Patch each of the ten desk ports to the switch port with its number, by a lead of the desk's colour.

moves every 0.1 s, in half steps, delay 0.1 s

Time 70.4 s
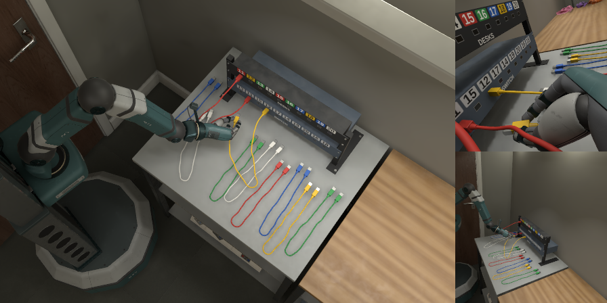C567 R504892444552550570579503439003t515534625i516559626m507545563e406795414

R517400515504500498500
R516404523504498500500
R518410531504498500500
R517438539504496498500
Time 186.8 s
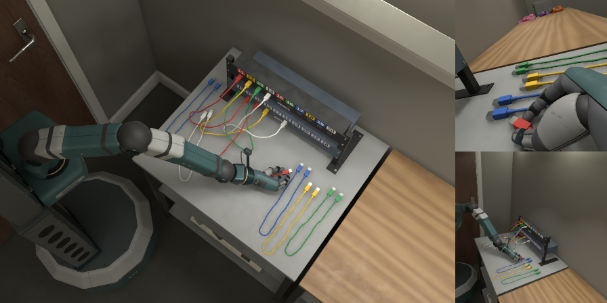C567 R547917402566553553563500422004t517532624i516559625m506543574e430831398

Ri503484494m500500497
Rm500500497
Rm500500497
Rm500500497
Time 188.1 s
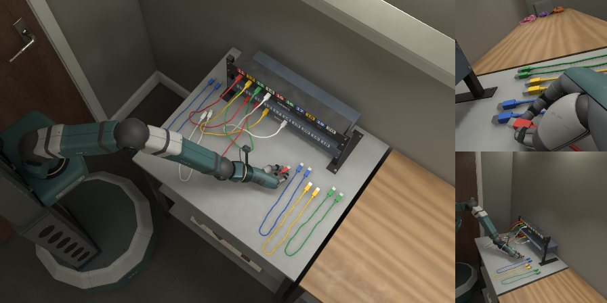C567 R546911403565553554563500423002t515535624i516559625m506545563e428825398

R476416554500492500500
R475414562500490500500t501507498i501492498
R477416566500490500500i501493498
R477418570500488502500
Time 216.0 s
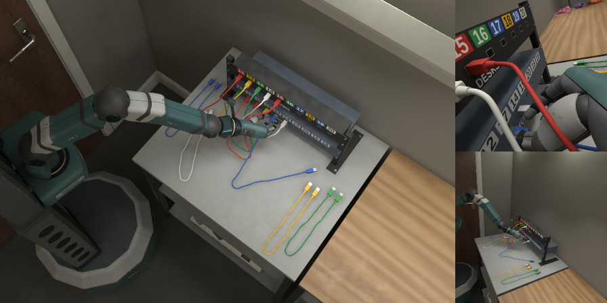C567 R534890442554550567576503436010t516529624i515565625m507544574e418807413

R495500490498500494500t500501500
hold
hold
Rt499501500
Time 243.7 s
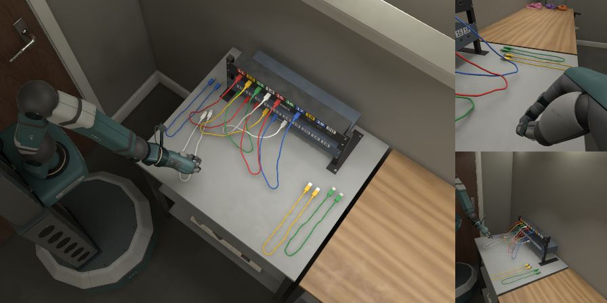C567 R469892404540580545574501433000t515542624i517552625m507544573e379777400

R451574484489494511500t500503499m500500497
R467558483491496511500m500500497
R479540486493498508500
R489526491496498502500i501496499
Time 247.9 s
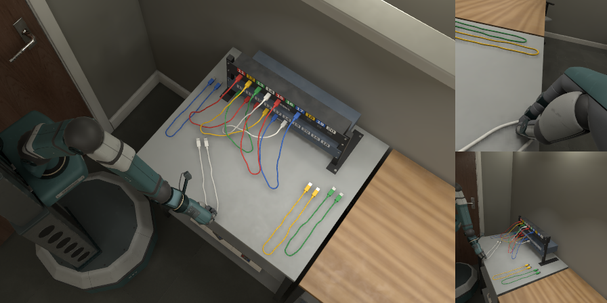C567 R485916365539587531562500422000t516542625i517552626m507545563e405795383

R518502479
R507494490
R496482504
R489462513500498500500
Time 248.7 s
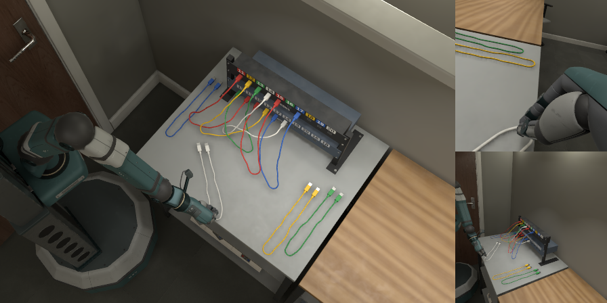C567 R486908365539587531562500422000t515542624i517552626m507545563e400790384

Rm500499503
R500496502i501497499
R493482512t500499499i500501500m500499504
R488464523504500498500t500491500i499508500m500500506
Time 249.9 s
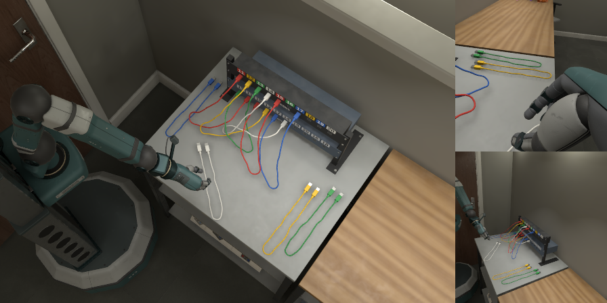C567 R477878390540581543565508424013t515527624i515566626m507543574e372774398

R481426571510494501500t500501500
R481426569510494501500
R483426571510494501500
R483426571510494501500
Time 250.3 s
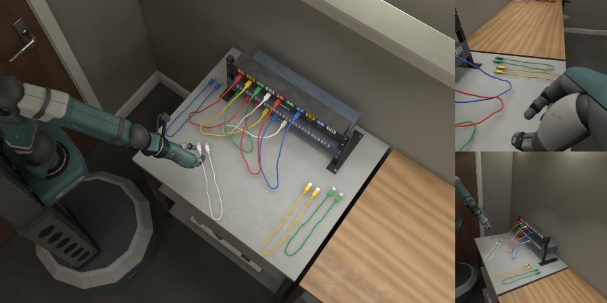C567 R473864403538578549567512427012t515528624i515566626m507543574e361772401

R481426571510492501500
R481426571510492501500
R481426571510492501500
R483428569510492501500
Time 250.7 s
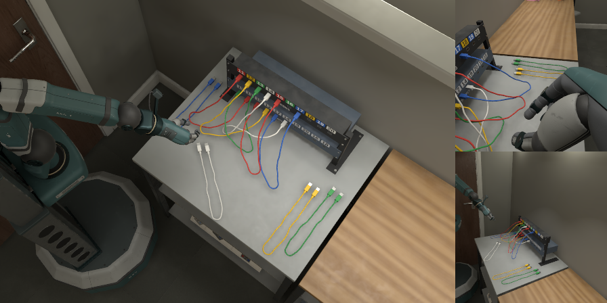C567 R469848417536575556571518431012t515528624i515566626m507543574e348771402

R483438559508494501500
R486452547506494500500
R491468535506496500500
R494476526
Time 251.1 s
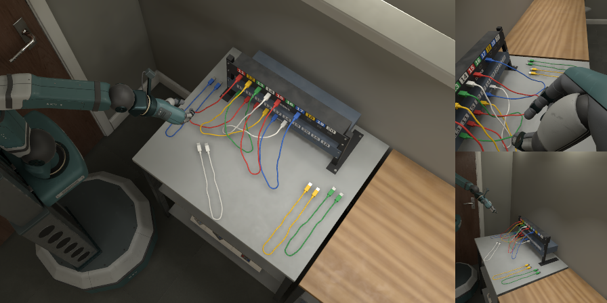C567 R466836428533572561574521436012t515528624i515566626m507543574e341771401

R497488514
hold
hold
hold
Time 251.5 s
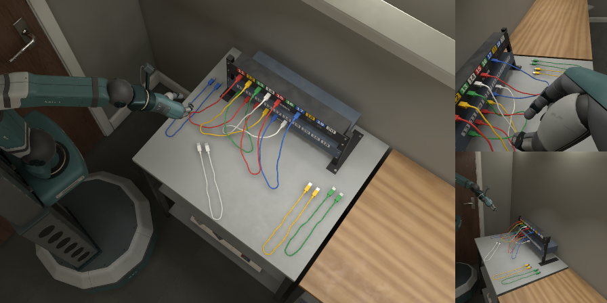C567 R465834430532571562574522436012t515528624i515566626m507543574e340771400

R500500502
B499500504
B497500512
B495500521
R498500500500500500500 B493500530
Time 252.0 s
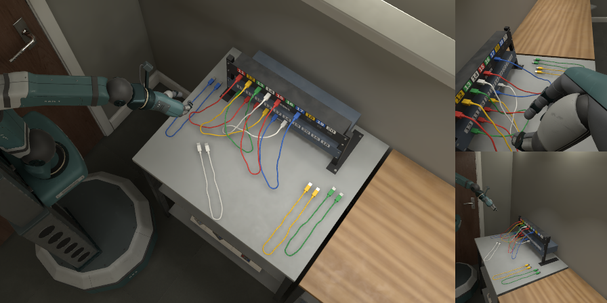C567 R464834432531571563575522438012t515528624i515566626m507543574e340771400

B491500538
B489500546
R498498500 B487499554
B485499560
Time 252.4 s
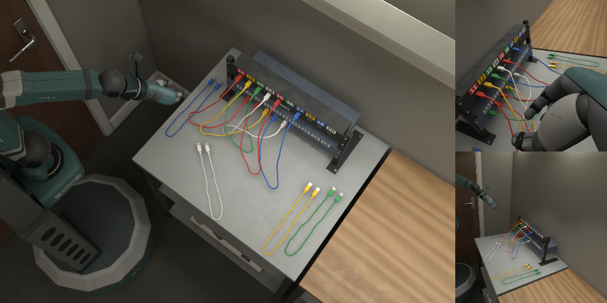C567 R454834446522571567583522449012t515528624i515566626m507543574e335771396

R500500502 B484499566
B483499570
B481499575
B480499579
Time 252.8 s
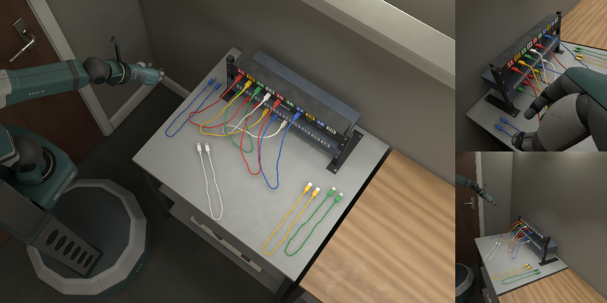C567 R438834461510571570591522464012t515528624i515566626m507543574e331771392

B480498584
B479498586
R500500502 B479498586
B479498585
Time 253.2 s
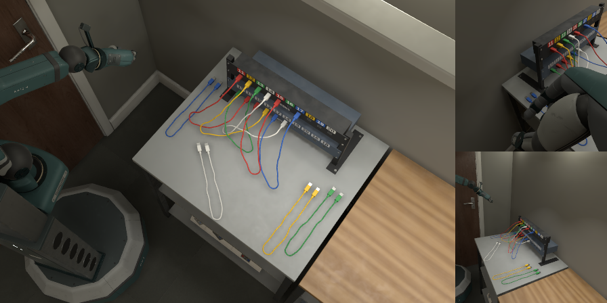C567 R409834478491571570597522490012t515528624i515566626m507543574e324771382

B479498584
B480498582
B480498580
B481498577
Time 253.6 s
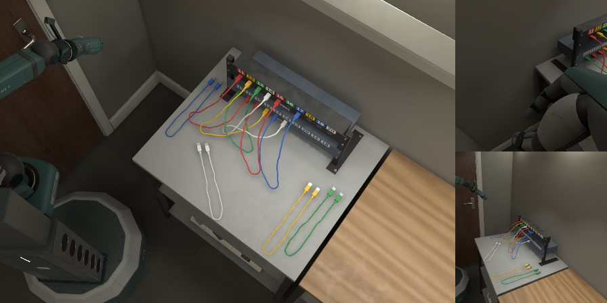C567 R384834486476571566597522511012t515528624i515566626m507543574e322771375

R500500500 B482498572
B484499567
B485499560
B486499554
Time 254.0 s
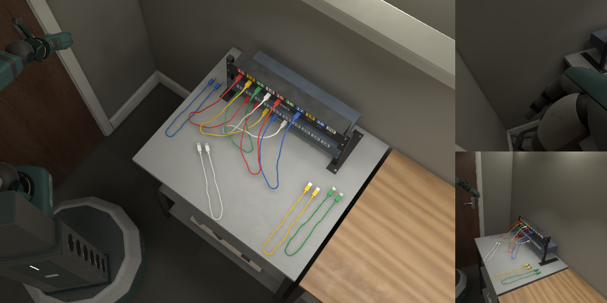C567 R358834488463571560592522531012t515528624i515566626m507543574e320771366

R500500500 B488499549
B490499540
B492499532
B494499524
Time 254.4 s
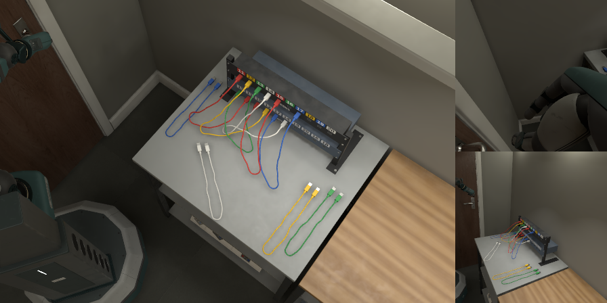C567 R342834486455571554587522543012t515528624i515566626m507543574e321771360

R502500500 B497499516
hold
B500499499
B500499492
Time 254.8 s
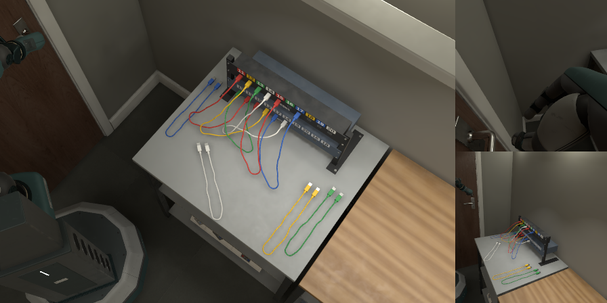C567 R338834486453571552586522546012t515528624i515566626m507543574e321771358

B500499485
B500499478
R502500500 B500499472
B500499466
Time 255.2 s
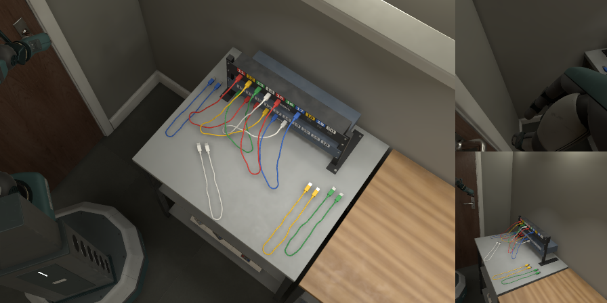C567 R344834485456571555588522542012t515528624i515566626m507543574e321771359

B500499460
B500499454
B500499449
R502500500 B499499444
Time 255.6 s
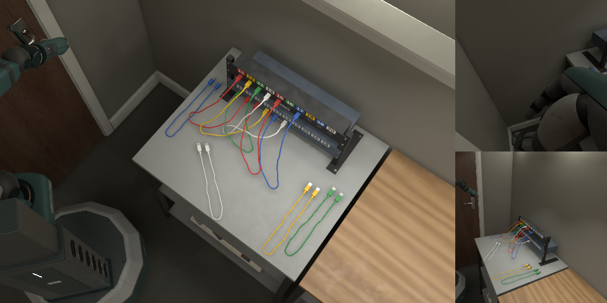C567 R363834482464571560593522529012t515528624i515566626m507543574e322771360

B499499439
B500499434
B500499430
B500499427
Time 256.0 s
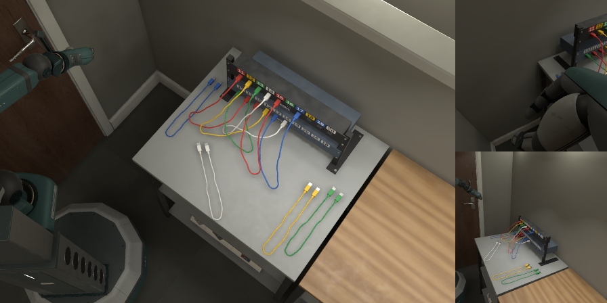C567 R384834474475571565597522513012t515528624i515566626m507543574e323771360

B499499423
B499499420
B499499418
B499499415
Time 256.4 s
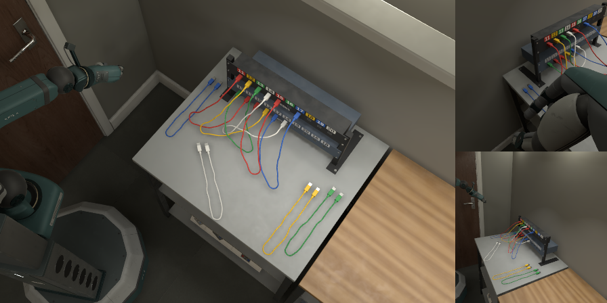C567 R410834459490571569597522491012t515528624i515566626m507543574e325771361

R502500498 B499499413
B499499412
B499499412
R500500500 B499499412
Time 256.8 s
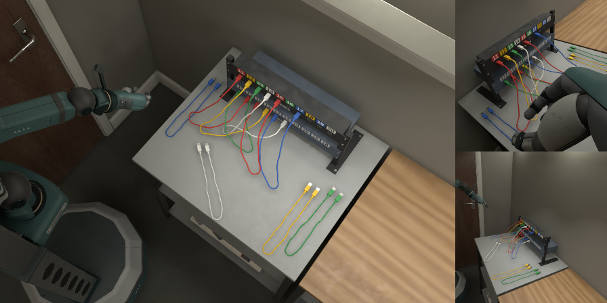C567 R434834434508571570592522467012t515528624i515566626m507543574e327771362

B499499412
B499499413
B499499414
B499499416
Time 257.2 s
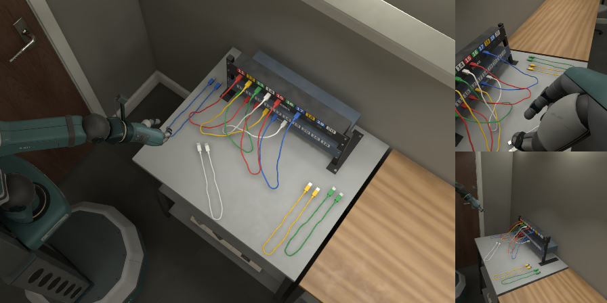C567 R451834405525571565580522445012t515528624i515566626m507543574e330771362

B499499419
B499498422
B499498426
B499498429
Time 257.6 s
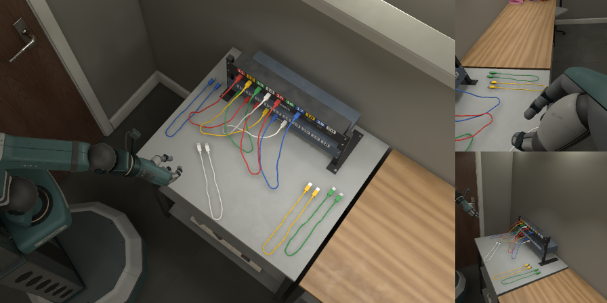C567 R460834375540571558565522427012t515528624i515566626m507543574e332771362

B499498432
R500500500 B499498436
B499498442
B499498447
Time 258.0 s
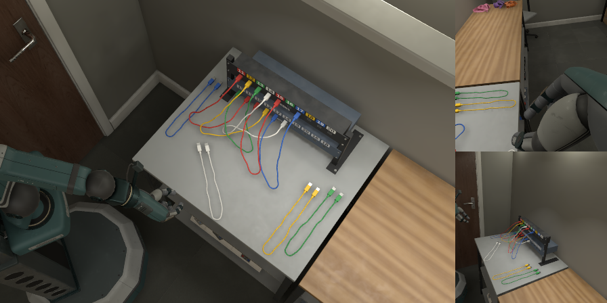C567 R462834349550571549550522416012t515528624i515566626m507543574e333771361

B499498452
R500500500 B499498458
B500498463
B500498470
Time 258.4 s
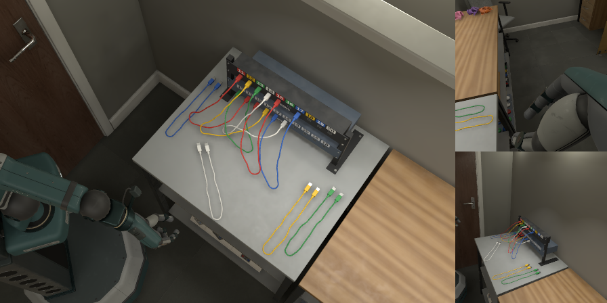C567 R460834331557571542538522410012t515528624i515566626m507543574e334771360

B500498477
B500498484
R500500502 B500498489
B500498494
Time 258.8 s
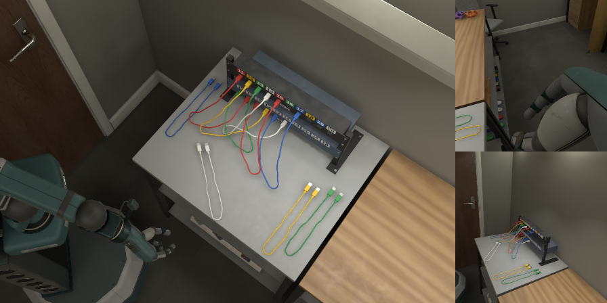C567 R458834323559571538532522408012t515528624i515566626m507543574e335771359

B506498490
B517498476
R504502498 B529497465
B539497460
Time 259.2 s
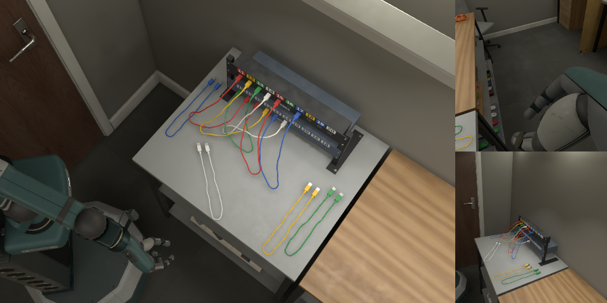C567 R460834311563571532523522405012t515528624i515566626m507543574e341771360

R500500498 B546497453
B549497446
B549498444
B545498449
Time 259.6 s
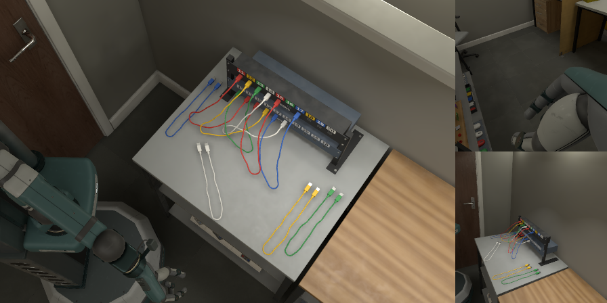C567 R469834292567571521507522403012t515528624i515566626m507543574e357771359

B538499456
B528500468
B516501485
R498498502 B505501499
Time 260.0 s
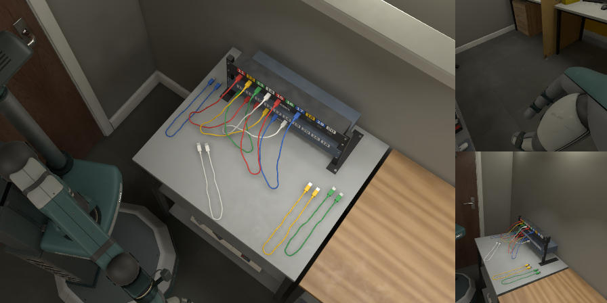C567 R476834275569571512494522403012t515528624i515566626m507543574e375771356

B500501509
B499501516
B499501526
R502500502 B499501537
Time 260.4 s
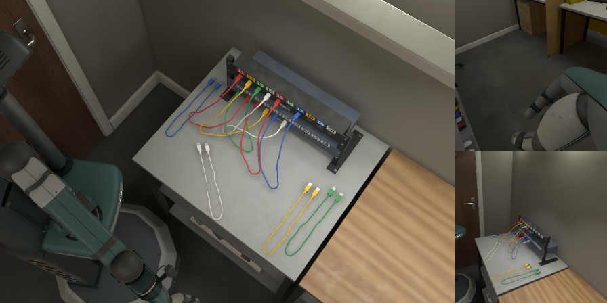C567 R478834279569571515498522403012t515528624i515566626m507543574e375771356

B500501547
R500500502 B501501557
B501501565
B500501571
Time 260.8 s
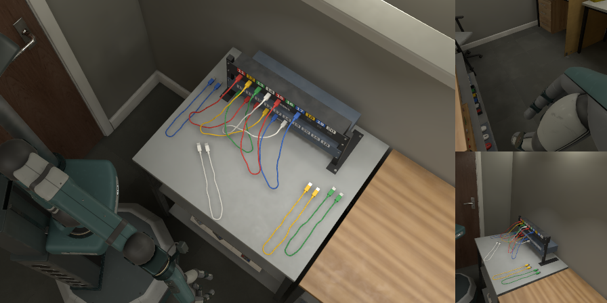C567 R488834297566571525513522403012t515528624i515566626m507543574e374771357

B500501576
R500500500 B500501580
B501501582
B501501583
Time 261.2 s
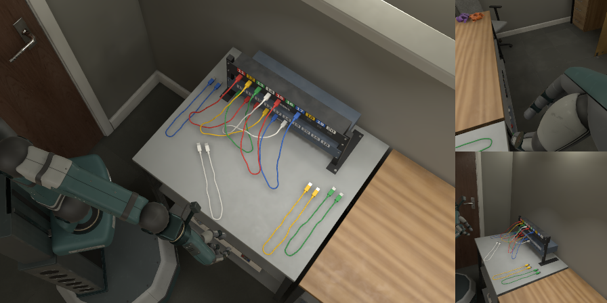C567 R498834329557571541537522410012t515528624i515566626m507543574e373771359

R500500502 B500501582
B500501580
B500501577
B501501571
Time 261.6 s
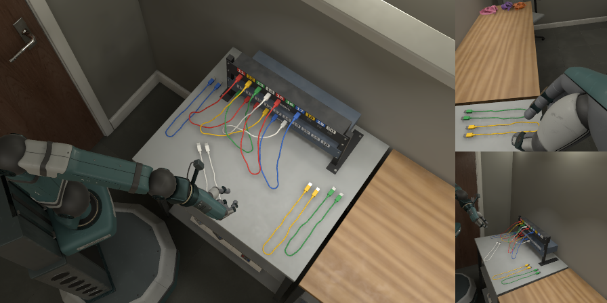C567 R500834357548571552555522419012t515528624i515566626m507543574e372771360

B500501565
B500501557
R500498498 B500501549
B500501540
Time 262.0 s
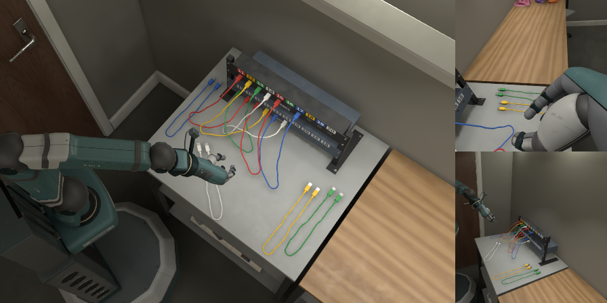C567 R497834383536571560570522432012t515528624i515566626m507543574e370771361

B500501530
R500500500 B500501519
B500501508
R502502498
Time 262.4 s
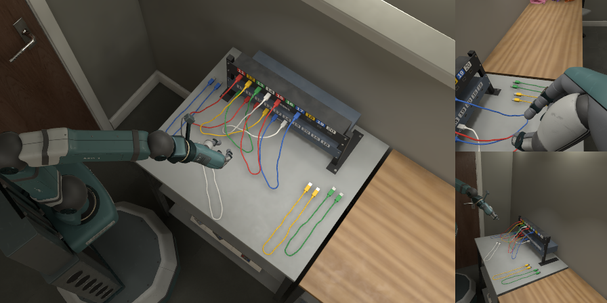C567 R495834391532571562574522436012t515528624i515566626m507543574e370771362

R500500498
hold
hold
hold
R516518497500502498500t500505500i500494500 B500500500
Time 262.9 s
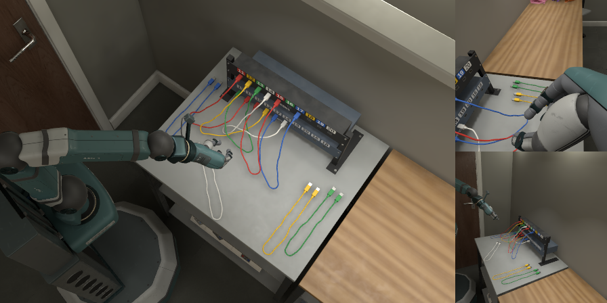C567 R495834391533571562574522436012t515528624i515566626m507543574e370771362

R532540496500502496500
R553564494501504492500i501494500
R565578491501504490500t500504500
R571586489501504488500t500501500i500497499
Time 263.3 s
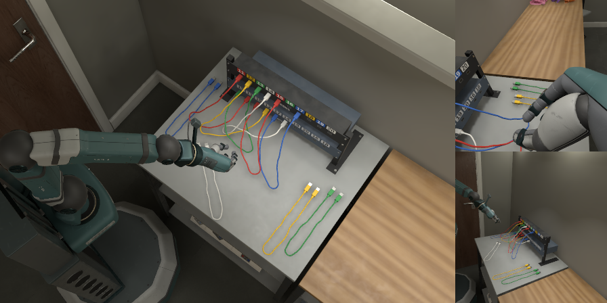C567 R501841391535570562574520435004t515533624i515561626m507543574e377771363

R573588488503504488500t501505499i501493498m500500498
R571588487503506488500t500501499i500497499m499500500
R571588487503504488500t501504499i501495499m500500499
R573590488501504488500t500507498i501493498m500500497
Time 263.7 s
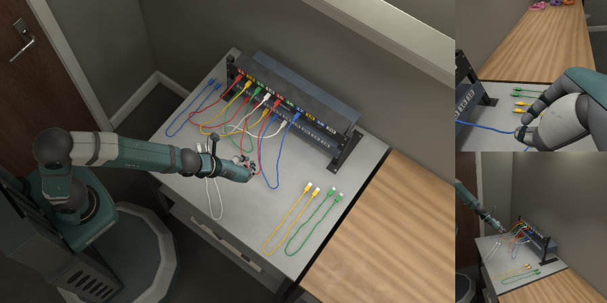C567 R518861389543566562573515433000t515536623i516555625m506543573e404775366

R573588488501504488500t500508498i501493497
R573588486501504488500t499497501i499505501m500500502
R573588486501504486500i499506502m500500502
R573588488501504486500m500500502
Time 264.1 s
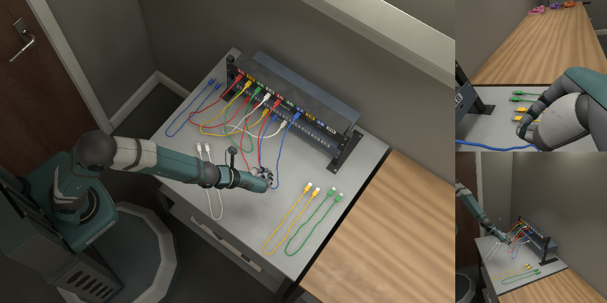C567 R533880387550562561572510432000t515539623i516554624m506543573e426786367

R573588488501504488500t500499501m500500501
R573588488501504488500
R571586487501504488500
R559572490501502490500
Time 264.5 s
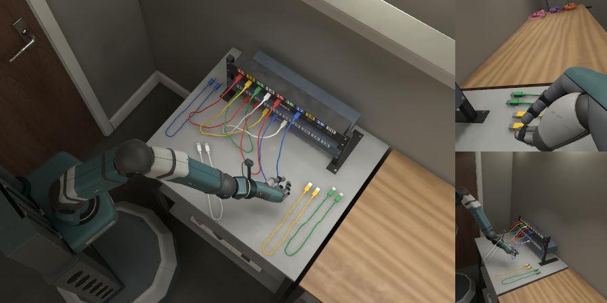C567 R549898385556557561572504430000t515536624i516557626m506543574e445803368

R545554493501502492500
R533538494500502494500
R524528496500502494500
R514516497
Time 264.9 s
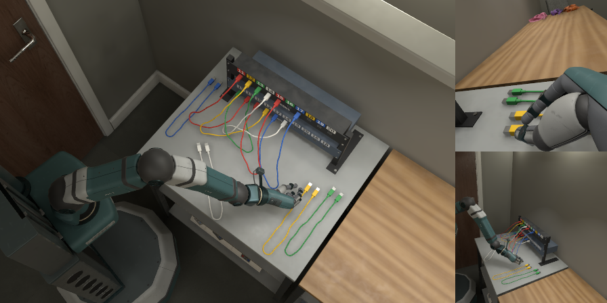C567 R557908384559554560571501430000t515537624i516557626m506543574e451813368

hold
R500500498500500500500
hold
Rt500495500i499505500
Rt500492500i499508500
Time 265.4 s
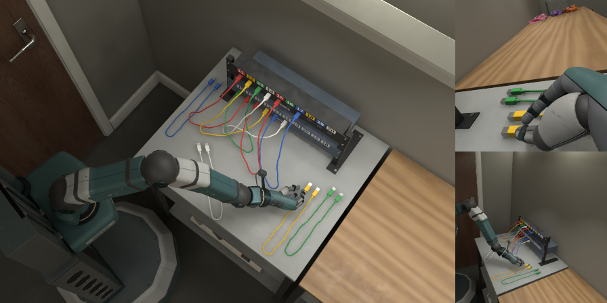C567 R559910384560553560571500430000t515537624i516557626m506543574e453815368

R500500500
R510506501
R520514502
R524522502
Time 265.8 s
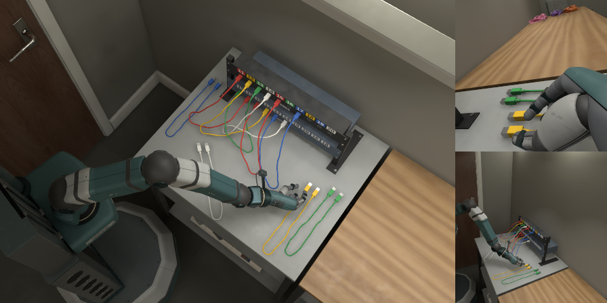C567 R560911384560553560571500430010t515529624i515564626m506544574e453816368

R520524500
R510522499
R504518498
R502510502
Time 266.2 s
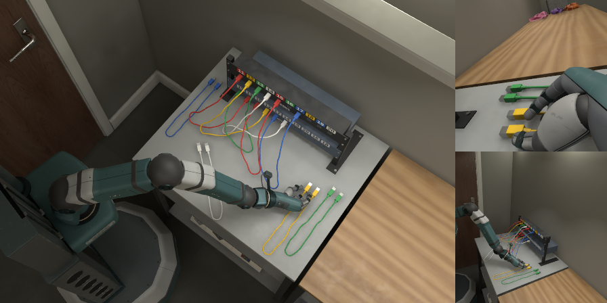C567 R564915384560553560571500430010t515529624i515565626m506544574e456822368

R504506504
R506502506500498500500
R505502508
R504504506
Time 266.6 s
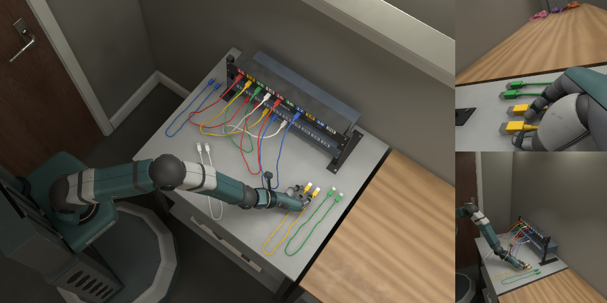C567 R565917385559553561571500430010t515529624i515565626m506544574e457824368

R502506502
R502506500
Rt499499500
hold
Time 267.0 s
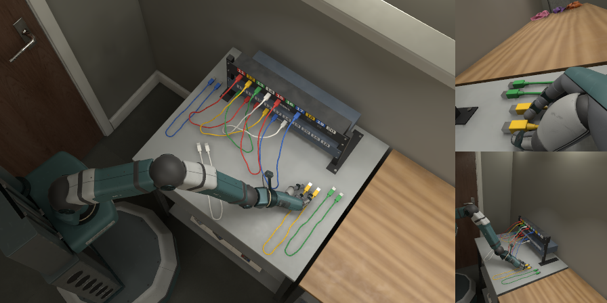C567 R565917385559553561571500430010t516529624i515564625m506544574e457824369

Ri500501500
Rt499505500i501495500
Ri500495500
R500504500t499505500i500495500
Rt498505500i500494500
Rt499505500i501494500
